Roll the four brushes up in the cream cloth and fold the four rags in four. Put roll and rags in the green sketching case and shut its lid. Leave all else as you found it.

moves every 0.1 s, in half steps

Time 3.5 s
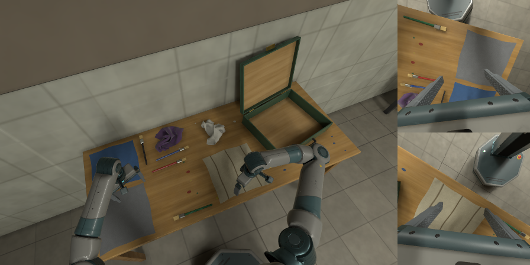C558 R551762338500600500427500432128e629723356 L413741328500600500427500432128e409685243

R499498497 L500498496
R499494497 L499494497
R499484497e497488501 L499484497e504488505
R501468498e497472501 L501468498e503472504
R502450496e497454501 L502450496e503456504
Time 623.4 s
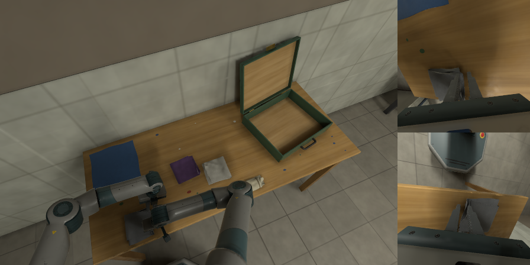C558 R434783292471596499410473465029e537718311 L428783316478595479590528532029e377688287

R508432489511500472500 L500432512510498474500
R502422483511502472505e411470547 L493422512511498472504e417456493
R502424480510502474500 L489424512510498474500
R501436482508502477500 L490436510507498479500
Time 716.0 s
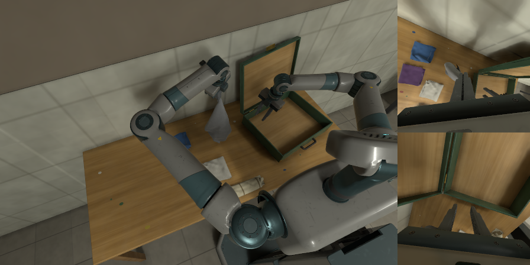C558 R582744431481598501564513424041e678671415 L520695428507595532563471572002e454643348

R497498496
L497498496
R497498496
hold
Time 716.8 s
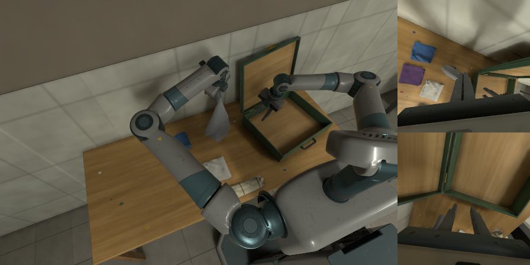C558 R582744431481598501564513424041e678671415 L520695428507595532563471572002e454643348

hold
hold
hold
hold
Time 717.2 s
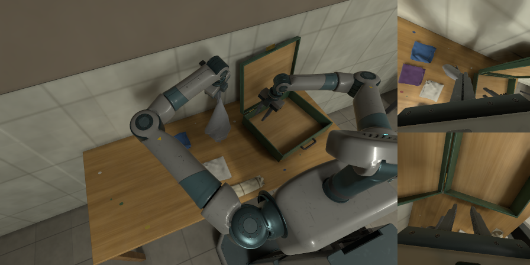C558 R582744431481598501564513424041e678671415 L520695428507595532563471572002e454643348

hold
hold
hold
hold
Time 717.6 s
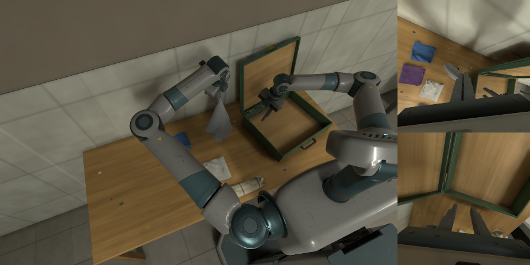C558 R582744431481598501564513424041e678671415 L520695428507595532563471572002e454643348

hold
hold
hold
hold
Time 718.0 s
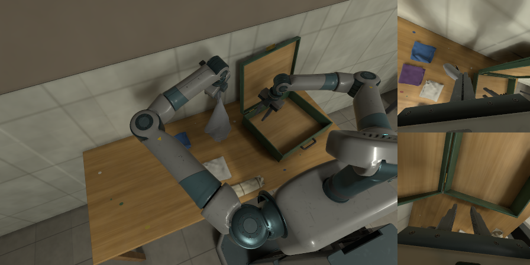C558 R582744431481598501564513424041e678671415 L520695428507595532563471572002e454643348

hold
hold
hold
hold
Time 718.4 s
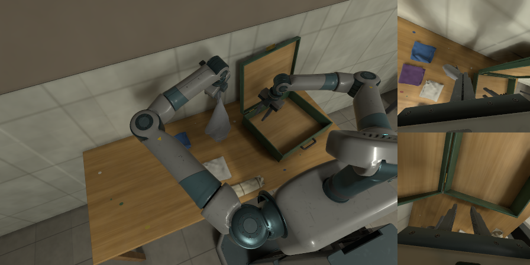C558 R582744431481598501564513424041e678671415 L520695428507595532563471572002e454643348

hold
hold
hold
hold
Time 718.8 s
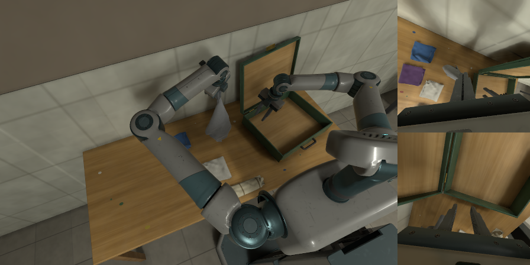C558 R582744431481598501564513424041e678671415 L520695428507595532563471572002e454643348

hold
hold
hold
hold
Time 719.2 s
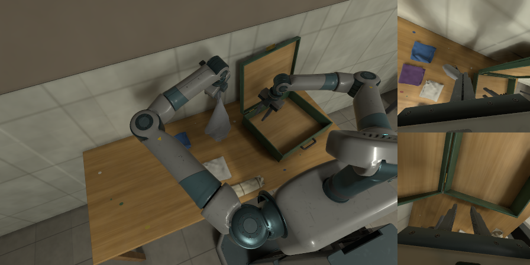C558 R582744431481598501564513424041e678671415 L520695428507595532563471572002e454643348

hold
hold
hold
hold
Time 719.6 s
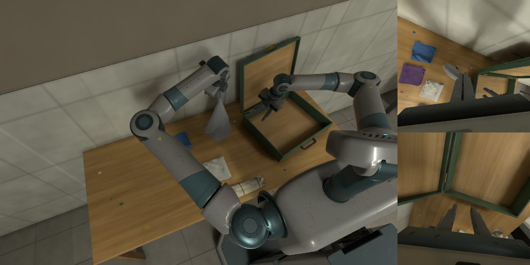C558 R582744431481598501564513424041e678671415 L520695428507595532563471572002e454643348

hold
hold
hold
hold
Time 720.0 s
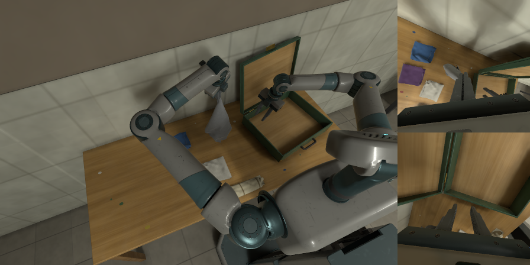C558 R582744431481598501564513424041e678671415 L520695428507595532563471572002e454643348

hold
hold
hold
hold
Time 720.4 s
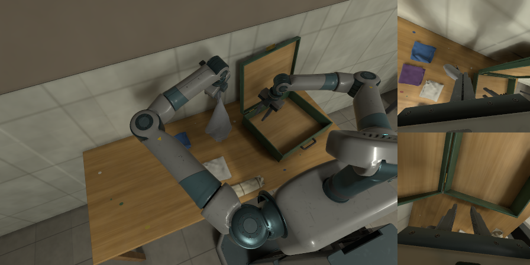C558 R582744431481598501564513424041e678671415 L520695428507595532563471572002e454643348

hold
hold
hold
hold
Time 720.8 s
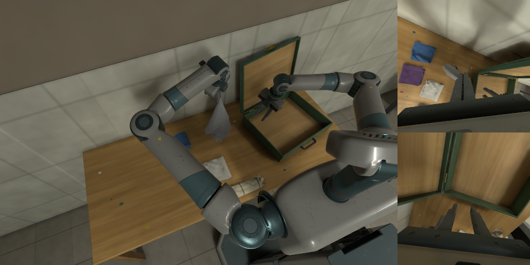C558 R582744431481598501564513424041e678671415 L520695428507595532563471572002e454643348

L503512490498500499500
L504526484496500500500
L508544477494500499500
L508556473494500499500
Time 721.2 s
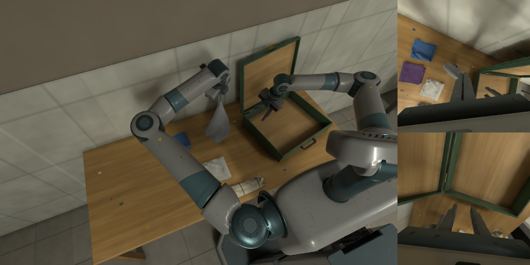C558 R582744431481598501564513424041e678671415 L521700426507595530563473573002e454644348

L510564469493502496500
L509568466493502496500
L508566468493502496500
L506564469495500497500e493534496
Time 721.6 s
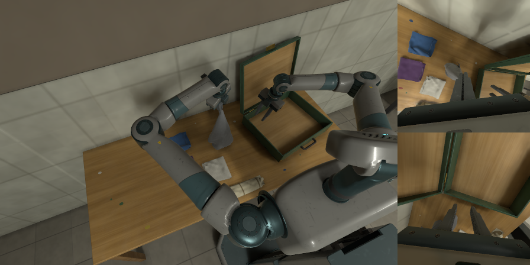C558 R582744431481598501564513424041e678671415 L522711421509596526563474574002e452651348

L504562472496500495500
L503562474497500494500
L502560476
L499560477498500495500
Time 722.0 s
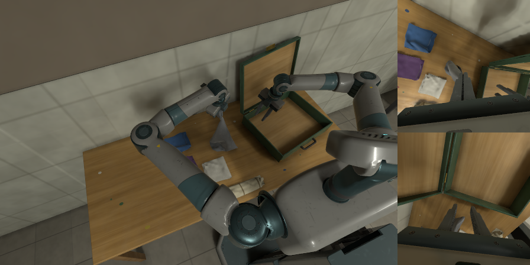C558 R582744431481598501564513424041e678671415 L523721418512596524562474574002e450657346

L489554478499496493500
L479550480499492490500
L469544481500488488500
L464540483501488487500
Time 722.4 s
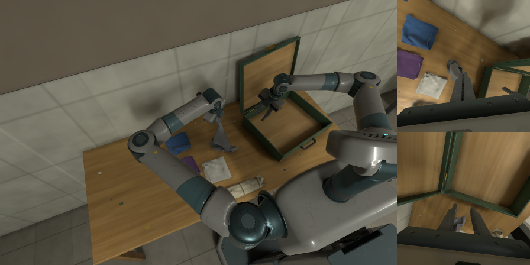C558 R582744431481598501564513424041e678671415 L519730415516596524557471577002e447664342

L462538482501486487500
L461538483501486487500
L461540483501484487500
L461538483501484487500
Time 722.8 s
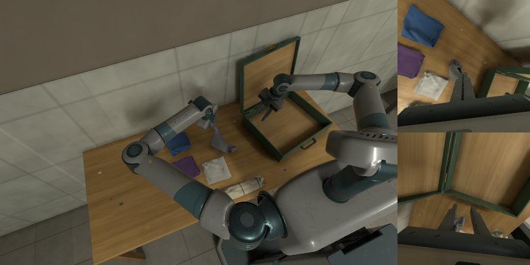C558 R582744431481598501564513424041e678671415 L513737412521594526548467581002e441669334

L461538483500484484500
L459536482500482484500
L459536482499482481500
L460534485501482482500
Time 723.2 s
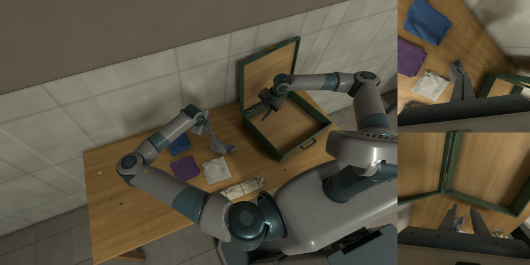C558 R582744431481598501564513424041e678671415 L506743410528592528536463586002e436675325

L465532485500484484500e482522458
L473526487500486488500e483514464
L482516490
hold
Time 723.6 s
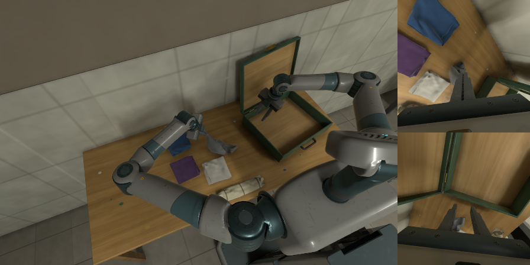C558 R582744431481598501564513424041e678671415 L502747408532590530528461588002e433678318

hold
L501498498
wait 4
L503498499
hold
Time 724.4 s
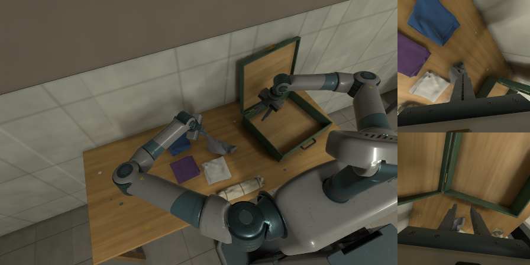C558 R582744431481598501564513424041e678671415 L502747408532590530527461588002e433678317

L503498499
hold
hold
R490502490501492498500 L501498498501500498500
R477508483502484496500
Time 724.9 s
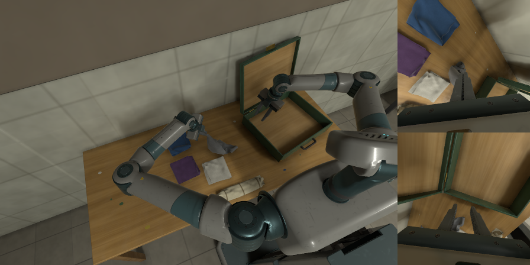C558 R581744431482598501565513425041e678671415 L502747408532590530527461588002e433678318

R461514472504474493500
R449518465505468491500
R440522460506464489500
R438522459506462489500
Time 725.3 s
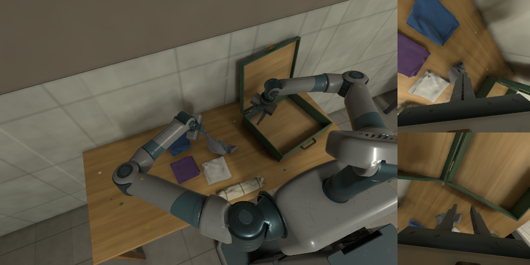C558 R572747425487599500578511439041e668672418 L502747408532590530527461588002e433678317

R439522457506460489500
R441524458506460489500e409504516
R447528459503464490500
R452532462502470492500
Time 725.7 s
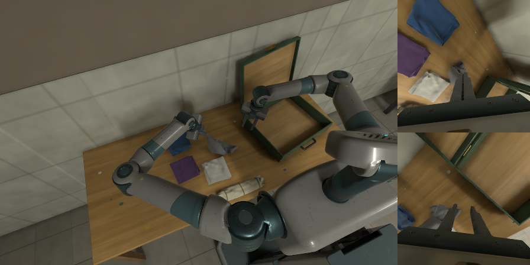C558 R563752419493600501590507457041e654673421 L502747408532590530527461588002e433678317

R458538464502474492500
R462540465501476494500
R464542466499478493500
R465542467499480493500
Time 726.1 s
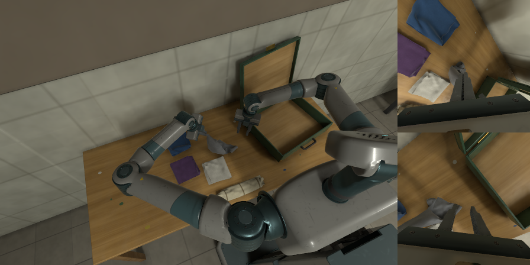C558 R556759413497600500595503470041e643676421 L502747408532590530527461588002e433678317

R470536472501482494500
R477528476501486494500
R488518484
hold
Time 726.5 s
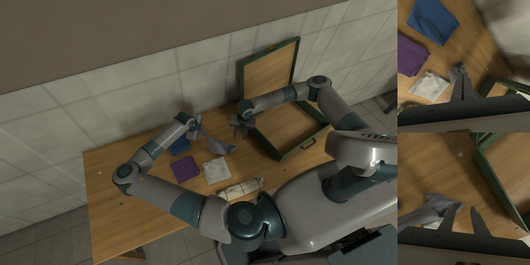C558 R552764410500600500597500477041e635679421 L502747408532590530527461588002e433678317

R502502496500498500500
hold
R501498498
hold
R497498501500504500500
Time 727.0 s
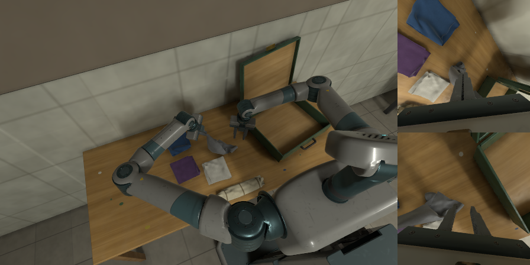C558 R552764409500600500598500478041e635680421 L502747408532590530527461588002e433678317

R492500502500512500500
R486504504500522500500
R478506506502532501500
R474508511502540501500
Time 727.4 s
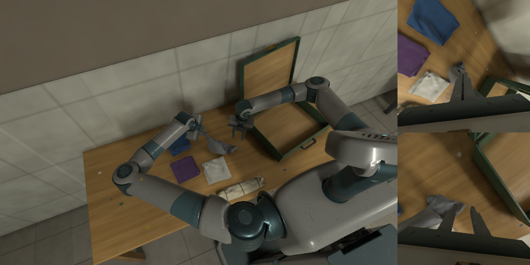C558 R550765410501600500595499468041e633681420 L502747408532590530527461588002e433678317

R471510511502542501500
R469510510500544500500
R468510508499544502500
R469508510499544502500
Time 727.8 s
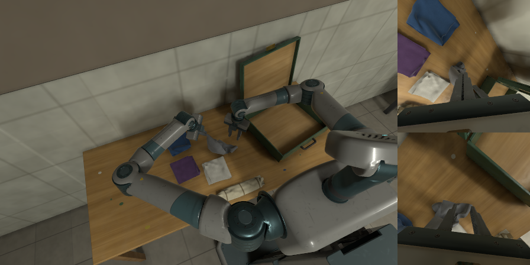C558 R545766412501600500584499446041e628683419 L502747408532590530527461588002e433678317

R469508510502544501500e467510493
R469510510502544501500e465508492
R470510509502544501500
R469510510500544500500
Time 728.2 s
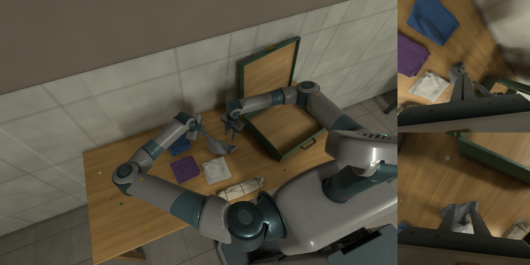C558 R539768414500600500568500426041e623685418 L502747408532590530527461588002e433678317

R472510510500544500500
R469514510500544500500
R467518509502544501500
R466526511502544501500
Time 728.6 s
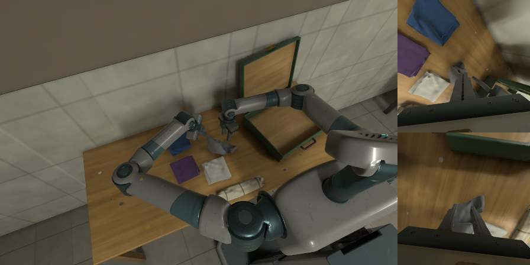C558 R534771416501600500547499412041e617688416 L502747408532590530527461588002e433678317

R466532509502544501500
R467536509502542501500
R468538508502540501500
R476544507502532501500
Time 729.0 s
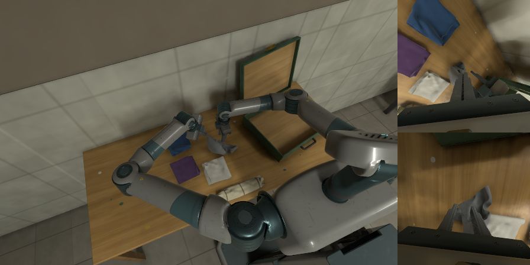C558 R528777418501600500524500403041e611692413 L502747408532590530527461588002e433678317

R485552503501522503500
R494552503
R498546499
R500536500
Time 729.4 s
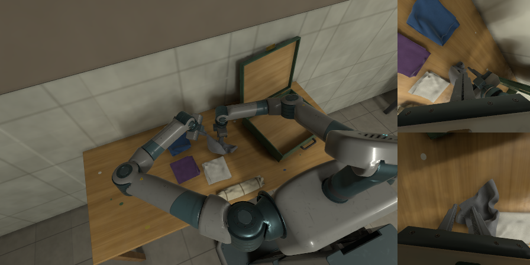C558 R525785418500600500514500401041e608698410 L502747408532590530527461588002e433678317

R503526499500500500500
R503516499
hold
R503508499
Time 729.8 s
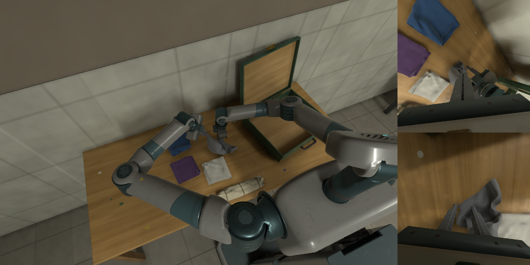C558 R525788418500600499514500401041e607699409 L502747408532590530527461588002e433678317

hold
hold
R503504499e496496500
R503502499
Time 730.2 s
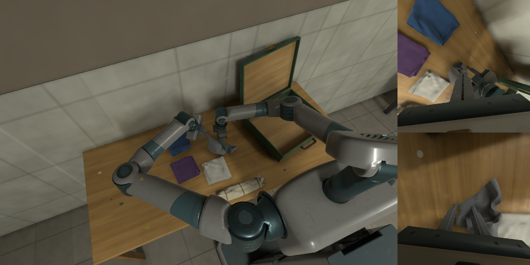C558 R525788418500600499514499401041e607699409 L502747408532590530527461588002e433678317

R505500503
R508500507
R512500511
R516500516
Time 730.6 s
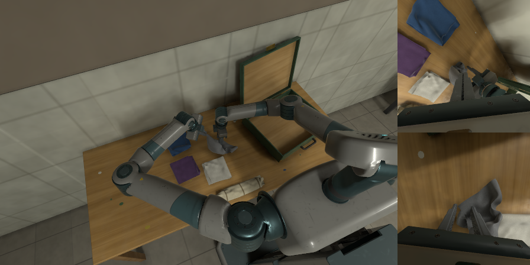C558 R525788419500600499514499401041e608698410 L502747408532590530527461588002e433678317

R519502520
R519502520
R519502520
R517502519
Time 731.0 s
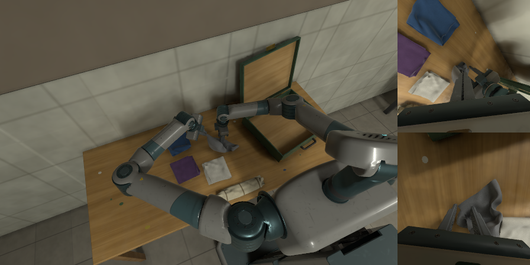C558 R528788422500600499514499401041e610698410 L502747408532590530527461588002e433678317

R517504519
R517504519
R519504520
R519506520
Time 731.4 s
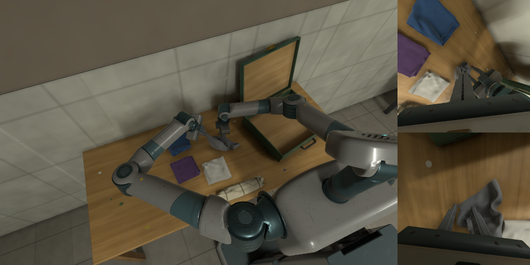C558 R530788425500600499514499401042e611698411 L502747408532590530527461588002e433678317

R516506516
R514508512
hold
hold
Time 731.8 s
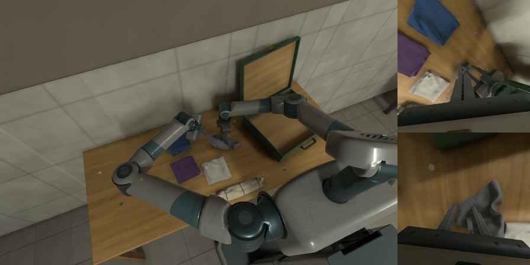C558 R531788427500600499514499401042e612698411 L502747408532590530527461588002e433678317

hold
hold
R506506497503500499495
R507506492
R506504489503500499495
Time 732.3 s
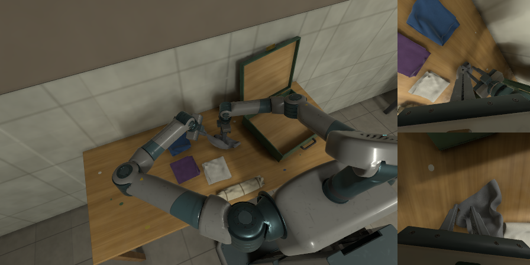C558 R531788427499600499514499401036e613698411 L502747408532590530527461588002e433678317

R505504487503500499495
R505504482
R505504482503498499495
R504504484
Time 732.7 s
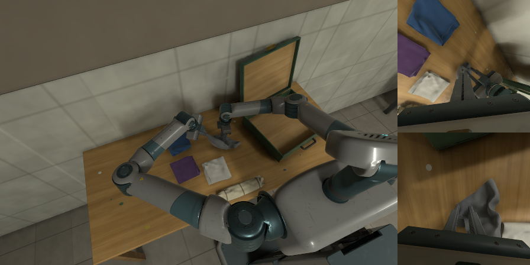C558 R531788425500600500514500401026e613698412 L502747408532590530527461588002e433678317

R503504486501500498495
R505504487
R504504489500500500495
hold
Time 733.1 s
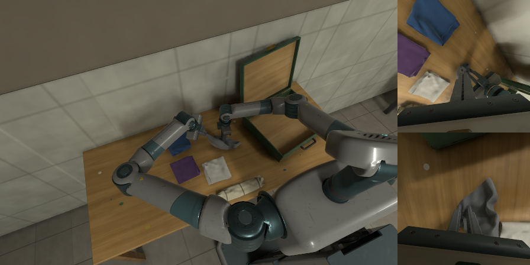C558 R531788423500600500514500401016e613698412 L502747408532590530527461588002e433678317

R505504496500500500495
R505504496
R504504497500500500497
hold
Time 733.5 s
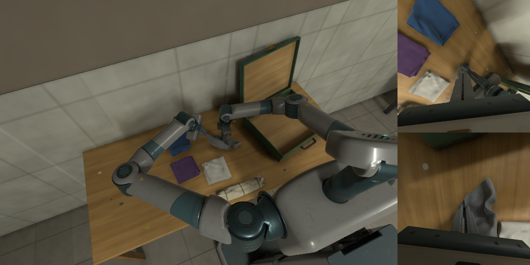C558 R531788423500600500514500401006e613698411 L502747408532590530527461588002e433678317

R504504500500500500497
hold
R504498500
R507492499
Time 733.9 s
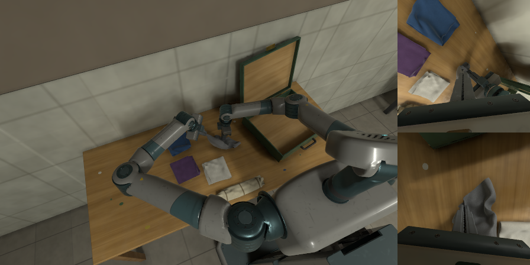C558 R532788423500600500514500401003e614698411 L502747408532590530527461588002e433678317

R507484499
R509474500502498501504
R509462500
R512454502500500504500
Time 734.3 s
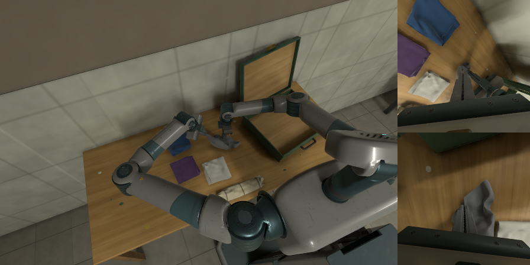C558 R533784423499600500515500401003e615697413 L502747408532590530527461588002e433678317

R512450502496500507500e525474516
R516448504495500509500
R514454503496500507500
R512460502496500507500
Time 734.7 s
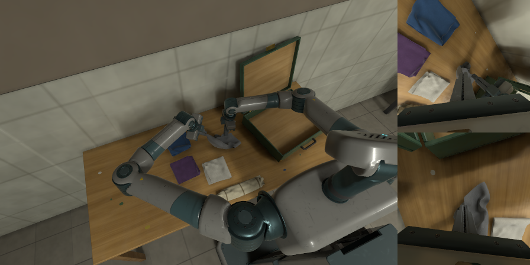C558 R535776424495600499514499401003e621692416 L502747408532590530527461588002e433678317

R509472500
hold
hold
hold
L503498499
